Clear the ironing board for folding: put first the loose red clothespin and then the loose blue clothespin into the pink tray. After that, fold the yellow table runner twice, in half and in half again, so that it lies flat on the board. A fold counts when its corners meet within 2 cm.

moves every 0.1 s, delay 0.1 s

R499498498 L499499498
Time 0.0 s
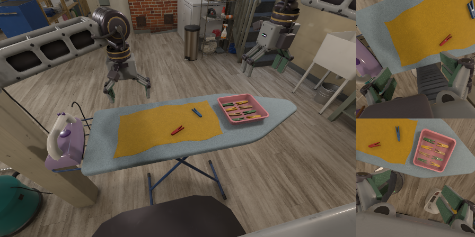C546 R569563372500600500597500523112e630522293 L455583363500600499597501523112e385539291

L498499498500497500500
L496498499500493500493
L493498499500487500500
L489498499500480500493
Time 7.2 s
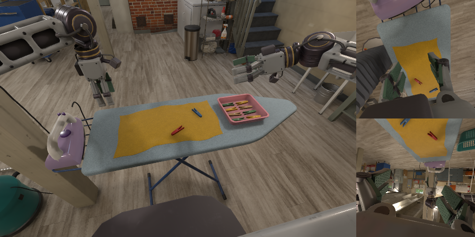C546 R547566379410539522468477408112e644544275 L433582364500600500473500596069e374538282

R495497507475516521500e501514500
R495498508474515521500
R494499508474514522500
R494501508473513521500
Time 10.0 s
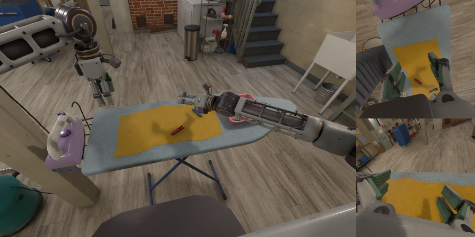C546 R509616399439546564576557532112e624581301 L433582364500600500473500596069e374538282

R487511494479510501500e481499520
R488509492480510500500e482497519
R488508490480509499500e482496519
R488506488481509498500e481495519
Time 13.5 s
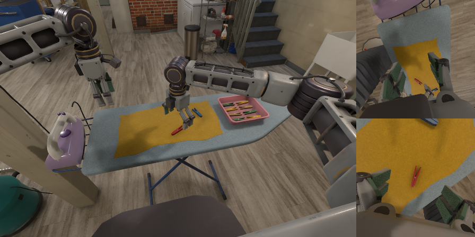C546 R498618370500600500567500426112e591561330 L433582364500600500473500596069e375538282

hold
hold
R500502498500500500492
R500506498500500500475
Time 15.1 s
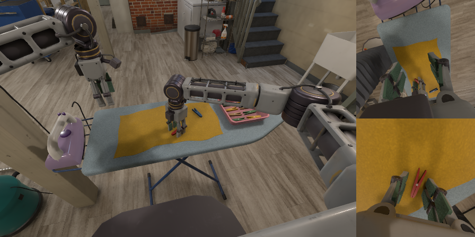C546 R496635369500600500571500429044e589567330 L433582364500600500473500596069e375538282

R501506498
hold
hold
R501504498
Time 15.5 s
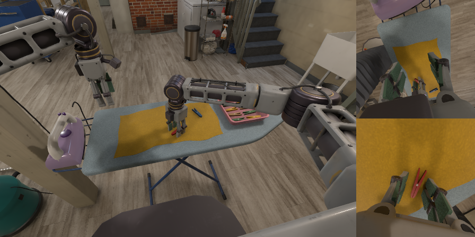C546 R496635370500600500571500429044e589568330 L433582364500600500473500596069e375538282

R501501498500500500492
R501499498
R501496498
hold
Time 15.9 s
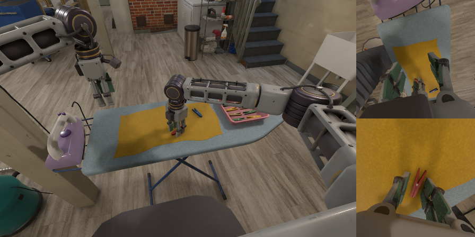C546 R496634369500600501571501429037e589567330 L433582364500600500473500596069e375538282

hold
hold
R500498499500500500486
hold
L500499499
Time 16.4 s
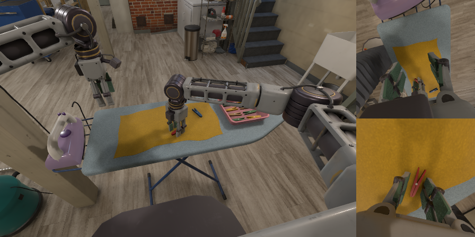C546 R496634369500600500571500429031e589567330 L433582364500600500473500596069e375538282

hold
R501498499500500500487
hold
R500499499
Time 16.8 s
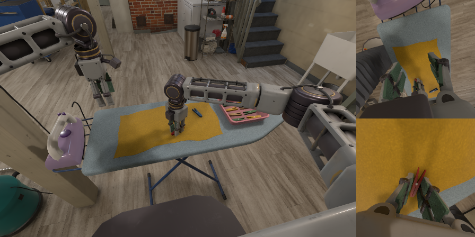C546 R496634369500600500571500429015e589567330 L433582364500600500473500596069e375538282

R500499499
R500497499500500500494
R501492499500500500504
R500482499
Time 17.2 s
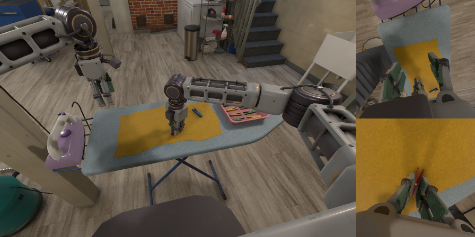C546 R496634369500600500571500429014e589567330 L433582364500600500473500596069e375538282

R500468499
R500462499e499483503
R500466499e498484503
R500478499e497493502
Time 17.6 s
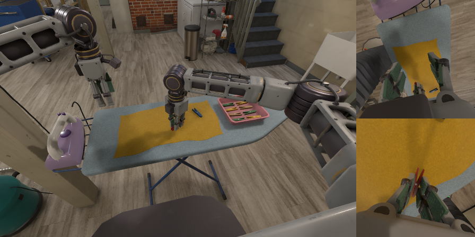C546 R496623369500600500571501429014e590563330 L433582364500600500473500596069e375538282

R500490499e495499502
hold
hold
R508498502500497500500
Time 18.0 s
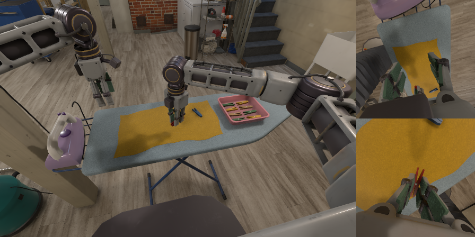C546 R496617369500600500571500429014e590560330 L433582364500600500473500596069e375538282

R517498505500495500500
R531499510500491500500
R542500515500487500500
R550499518500485500500
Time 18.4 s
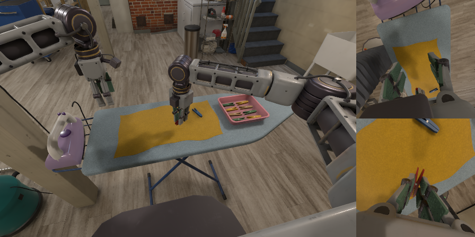C546 R505618372500600500578500437014e598560327 L433582364500600500473500596069e375538282

R553499519500485500500e529495485
R552499519500484500500
R552498520500484500500
R552499519500484500500
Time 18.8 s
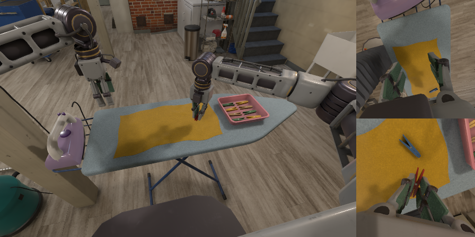C546 R524618380500600500589500454014e607559322 L433582364500600500473500596069e374538282

R552499518500484499500
R552498519500484499500e515495489
R552498519500484500500
R551498519500484500500
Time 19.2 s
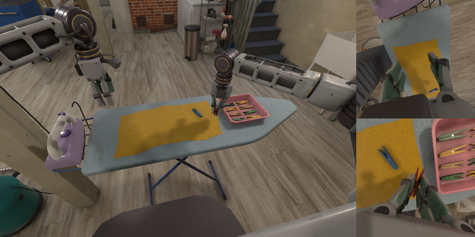C546 R549617390500600500598500478014e618557314 L433581364500600500473500596069e374538282

R552498518500483500500
R551499518500484500500
R551499518501484500500
R549499518501484499500e502496498
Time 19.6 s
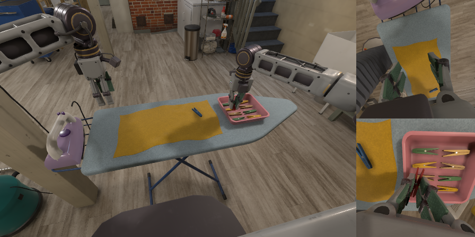C546 R568617397499600499600501499014e621557311 L433581364500600500473500596069e374538282

R546498516501485499500
R533497512500489500500
R522498507500493500500
R509498503
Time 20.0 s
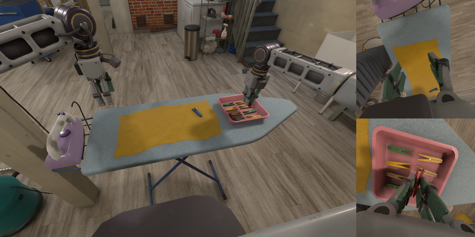C546 R587618404499600499598501519014e623556310 L433581364500600500473500596069e374538282

R502498500501499499500
hold
hold
hold
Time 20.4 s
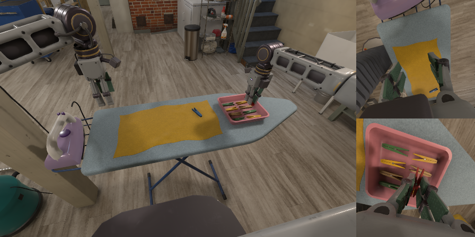C546 R590618406500600500598500522014e623556310 L433581364500600500473500596069e374538282

hold
R498498499
hold
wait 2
R499504498
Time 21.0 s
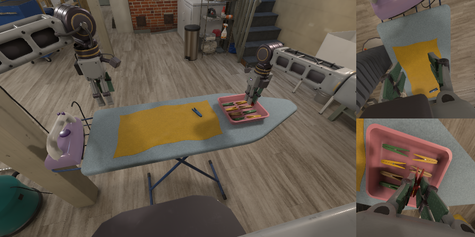C546 R589618406500600500598500522014e623556310 L433581364500600500473500596069e374538282

R499511498
R499520498
R500523499500500500507
R500520499
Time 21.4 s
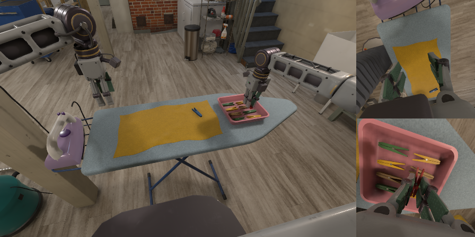C546 R589624406500600500598500522014e622558310 L433581364500600500473500596069e374538282

R499514498500500500510
R499506498
hold
R500498499
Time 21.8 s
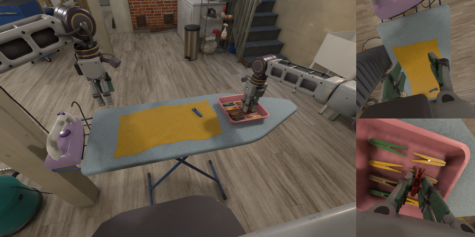C546 R589630406500600499598500522025e622560310 L433581364500600500473500596069e374538281

R500498499501500500507
hold
R499498498500500500500
hold
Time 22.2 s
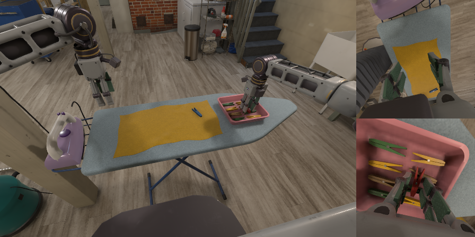C546 R589630406500600500598500522032e622560310 L433581364500600500473500596069e374538282

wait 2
R499491499
R499482499
R494473498500499500500
R486470497500498500503
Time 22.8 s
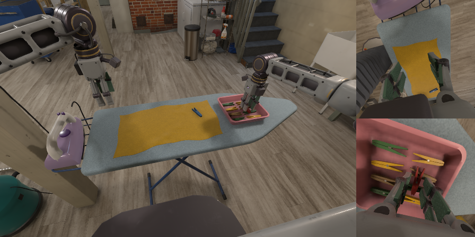C546 R589627406500600500598500522032e622559310 L433581364500600500473500596069e374538281

R471475497500496500500e491491509
R457485496500494500505
R446494495500492500500
R442499494500492500500
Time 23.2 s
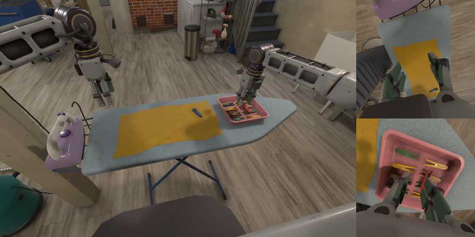C546 R578618405500600500596500527037e620557312 L433582364500600500473500596069e374538282

R441500494500492500500
R441500494500492500505
R441500494500491500500e470501521
R442499494500491500500e468499521
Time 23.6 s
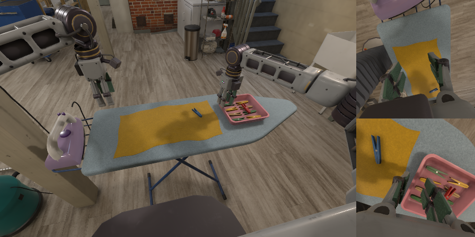C546 R554619403500600500592500539042e612559319 L433582364500600500473500596069e374538282

R443499494500492500500
R446500494500493501503
R460498496500495501500
R474498497501496500500
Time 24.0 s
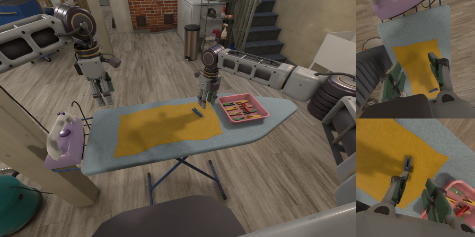C546 R528619400500600499586500550045e597559327 L433581364500600500473500596069e375538281

R489499498501498500500
hold
hold
R500498499
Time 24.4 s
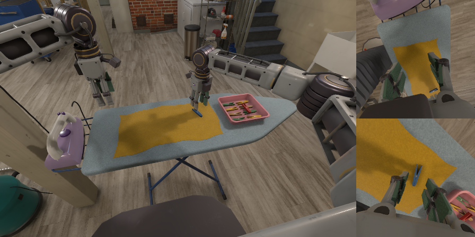C546 R524619400500600500585500552045e596559328 L433581364500600500473500596069e375538281

R500499499
R499505499
R500513500500499500500
R500522500
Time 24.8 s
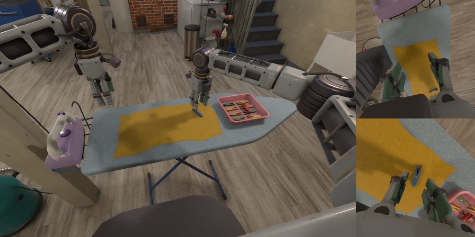C546 R524620400500600500585500552045e595559328 L433581364500600500473500596069e375538281

R500526501500499500500
R500523500500499500500e492508502
R500517499500499500487e493504502
R500508499
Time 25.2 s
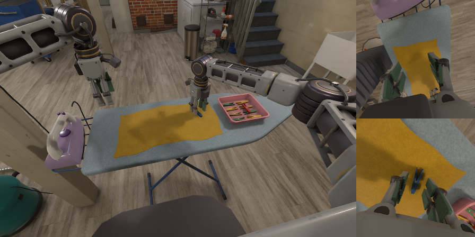C546 R524630401500600499584500554045e594563328 L433581364500600500473500596069e375538281

R500504498
R500500499
hold
R500498499500500500486
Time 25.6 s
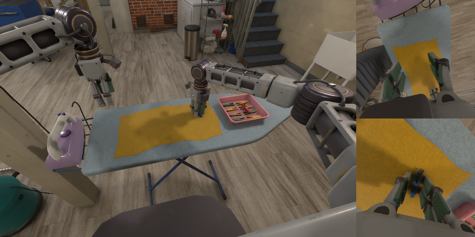C546 R524634401500600500584500554032e593564328 L433582364500600500473500596069e374538281

hold
hold
hold
R500498499501500500491
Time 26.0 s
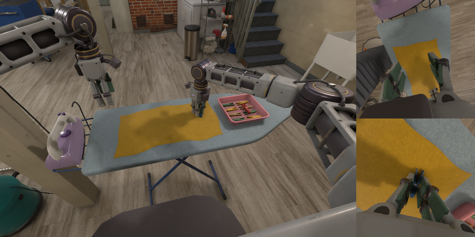C546 R524634401500600499584500554018e593564328 L433582364500600500473500596069e374538281

hold
hold
hold
R500498498
R500493498
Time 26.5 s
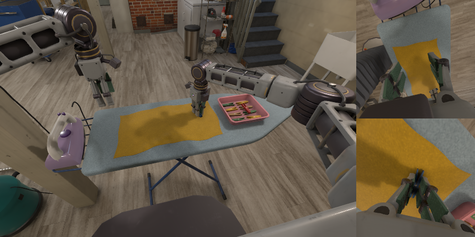C546 R524634401500600500584500554014e594564328 L433582364500600500473500596069e374538281

R500486499
R500473499
R500463499
R500464499
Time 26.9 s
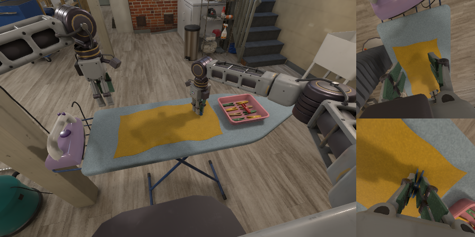C546 R524626401500600501584500554014e595561328 L433582364500600500473500596069e374538281

R500474499499500500500
R499486499
hold
R500499499
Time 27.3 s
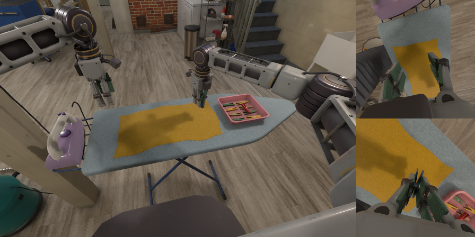C546 R524617401500600500584500554014e595559329 L433582364500600500473500596069e374538282

hold
hold
hold
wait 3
R508498498500502500500
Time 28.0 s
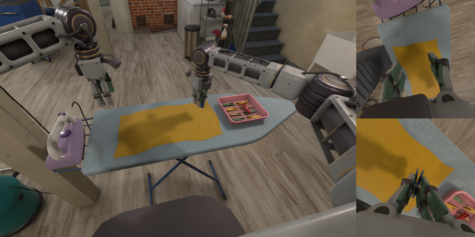C546 R524618401500600500584500554014e595559329 L433582364500600500473500596069e374538281

R517498498500503500500
R531499499500506500500e517497492
R542499500500508500500
R550498500500510500500
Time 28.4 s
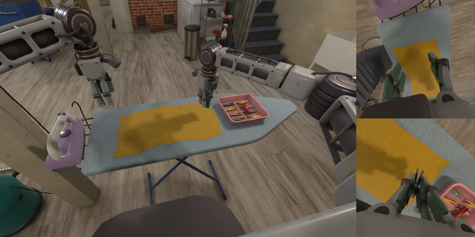C546 R533617401500600500587500549014e600558326 L433581364500600500473500596069e375538281

R552498499500511500500
R552499499500511500500
R551499499500510500500
R550499499500510499500e519497485
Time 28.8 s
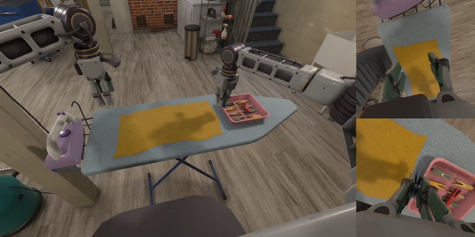C546 R555617401499600500594500535014e612558319 L433581364500600500473500596069e374538281

R546499499500509499500e514497489
R535498500500507499500e509498492
R523499499500505500500
R509498499
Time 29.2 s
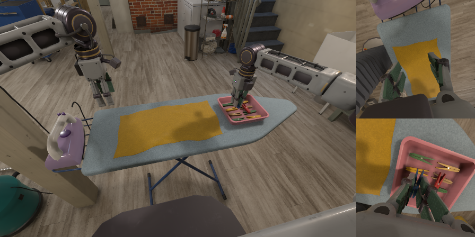C546 R572618402500600500597500524014e619557313 L433582364500600500473500596069e374538282

hold
R499498499500500499500
hold
R499499498
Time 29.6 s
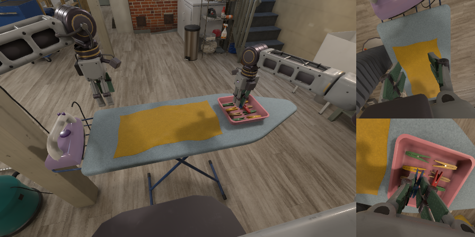C546 R574618402500600500598500522014e620557312 L433582364500600500473500596069e374538282

R499504498
R499511498
R499519499
R499523499500500500507
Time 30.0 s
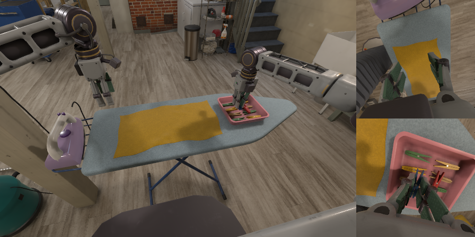C546 R573622402500600500598500522014e620558312 L433582364500600500473500596069e374538282

R500521498
R500514498501500500510
R500506498
R499501499
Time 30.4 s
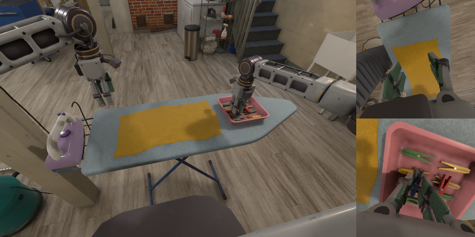C546 R574630402500600500598500522025e620561312 L433582364500600500473500596069e374538281

hold
R499498499500500500507
hold
hold
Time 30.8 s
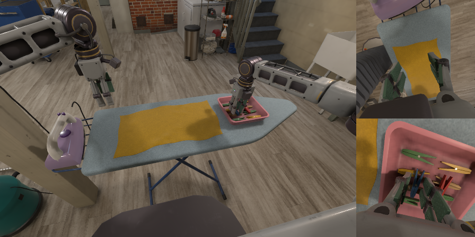C546 R573631402500600500598500522032e620561312 L433582364500600500473500596069e374538281

hold
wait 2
R499491499 L499502499
R499483499 L499506499
R498474499500502500500 L498512498
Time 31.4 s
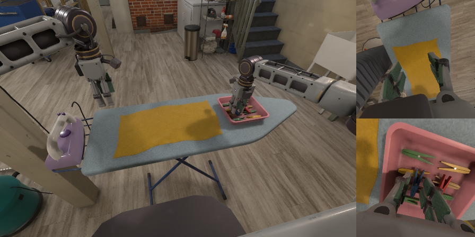C546 R573629402500600500598500522032e620561312 L433583364500600500473500596069e374538282

R495470498500506500504e497490504 L498516498
R490476497500513500500 L497520499
R485486496500519500506 L497520499500500500497
R481496495500524500500 L497521499
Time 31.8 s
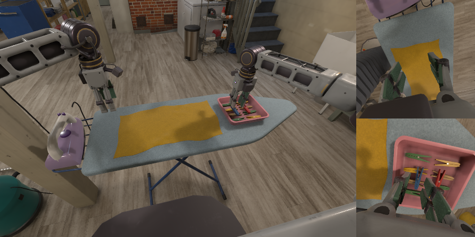C546 R570619401500600500600500505040e620558313 L432591364500600500473500596066e373542282

R478500496500528499503 L498522499
R478502495500529499500 L498521499
R478501495500528500504 L498521499
R479501495500529500500e490501508 L497521498
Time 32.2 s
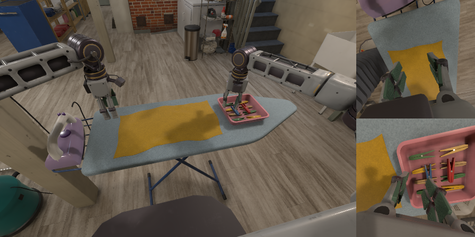C546 R562620400500600500595500470045e617559314 L432600364500600500473500596066e373545281

R479501495500529500504e490500508 L497521498500500500497
R479501495501529500500 L497521499e501506501
R479501495500529499503 L498521499
R478501495500528499500 L499520499
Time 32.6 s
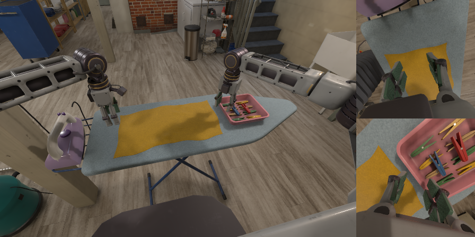C546 R554621398500600500575500433054e615559317 L431609364500600500473500596063e373548281

R478501495500528500503 L498522499
R480501496501528500500 L497520499
R481501496501526500500 L498518499501500500497
R486500496500519500500 L499513499
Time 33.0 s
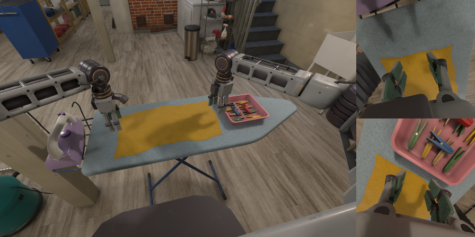C546 R545622397500600500542500409058e611560319 L430619365500600500473500596062e373552281

R491499497500512500500 L499508499
R495499498500506500500 L500502499
R498499498500502500503 L500500498
hold
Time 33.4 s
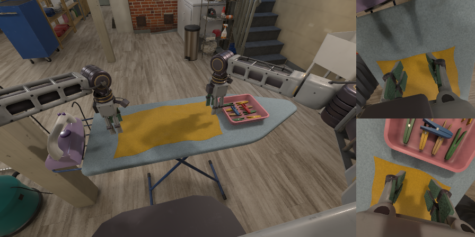C546 R542623396500600500527500404058e609561320 L430622365500600500473500596060e373553281

hold
R500498499
hold
R500498499
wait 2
R502504500 L500505499
R504511501 L501512499
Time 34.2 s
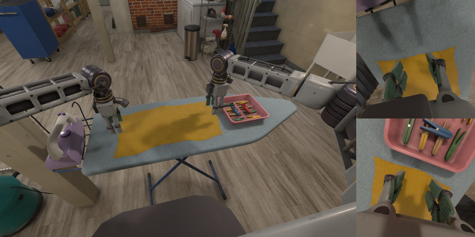C546 R542623397500600500527500404061e609561321 L430623365500600500473499596060e373554281

R505520502 L502520498
R505523502e496505502 L502523499
R505521501 L501521499
R503514500 L500516498
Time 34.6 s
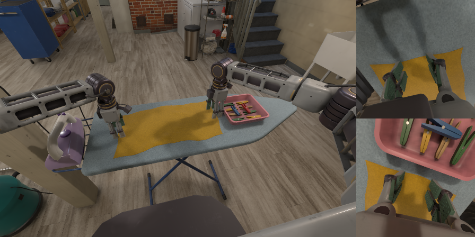C546 R544631398500600499527499404061e609563320 L431631365500600500473500596060e374556282

R500509499 L500509498
R499505498 L500505499
R500504498 L500502499
hold
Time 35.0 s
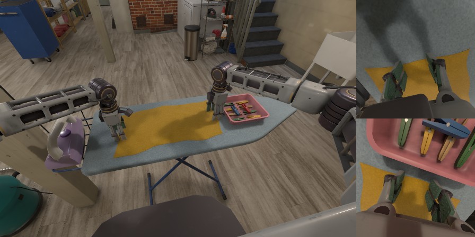C546 R544635398500600500527500404061e609564321 L431635365500600500473500596060e374559283

R500503498499500500497
R500503498499500500496
hold
hold
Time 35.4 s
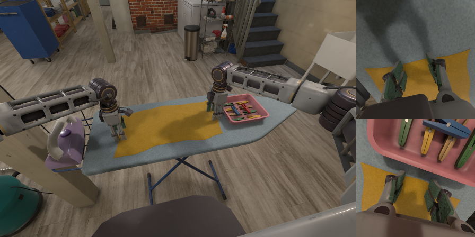C546 R544634399500600501527501404058e609564321 L431635365500600500473500596060e374559283

R500502497499500499493 L500501498500500500490
R500501496499500499490 L500500497500500500490
R500501496499500500492 L500499497500500500490
R501501496499500500490 L500500497501500500490
